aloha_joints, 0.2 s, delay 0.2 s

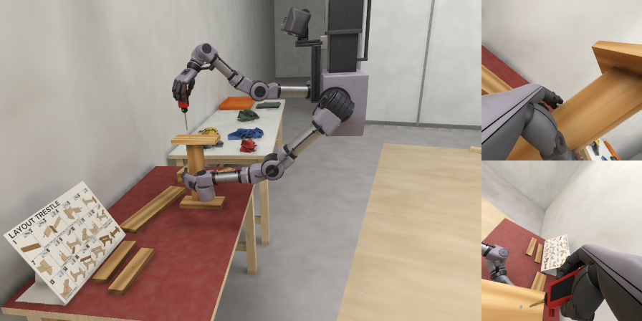R joints 88 -18 47 23 -100 -38, 691 4 549, 15 -1 -99, 43 90 6, 31, tips -6 21 121, 22 64 124, 5 71 125, -14 79 122, -32 66 109. L joints 40 -1 44 93 -56 -7, 677 7 187, -6 -100 1, -100 6 0, 96, tips 15 12 123, 26 -105 125, 5 -106 126, -16 -106 121, -40 -101 104. Torso joints 494. Base. Camera 213 1514 801, 15 -93 -34, -99 -14 -6
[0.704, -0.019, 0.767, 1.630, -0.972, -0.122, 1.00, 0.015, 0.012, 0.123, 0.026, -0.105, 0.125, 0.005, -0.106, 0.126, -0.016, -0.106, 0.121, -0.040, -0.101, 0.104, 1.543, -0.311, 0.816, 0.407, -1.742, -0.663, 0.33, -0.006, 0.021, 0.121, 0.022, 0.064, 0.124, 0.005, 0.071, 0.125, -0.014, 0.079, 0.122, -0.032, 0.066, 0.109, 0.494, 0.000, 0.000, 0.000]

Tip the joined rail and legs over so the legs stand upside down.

[0.698, -0.045, 0.779, 1.608, -0.952, -0.117, 1.00, 0.015, 0.012, 0.123, 0.026, -0.105, 0.125, 0.005, -0.106, 0.126, -0.016, -0.106, 0.121, -0.040, -0.103, 0.103, 1.545, -0.311, 0.816, 0.406, -1.742, -0.663, 0.17, 0.009, 0.066, 0.104, 0.020, 0.043, 0.115, 0.005, 0.055, 0.119, -0.012, 0.071, 0.121, -0.031, 0.065, 0.109, 0.494, 0.000, 0.000, 0.000]
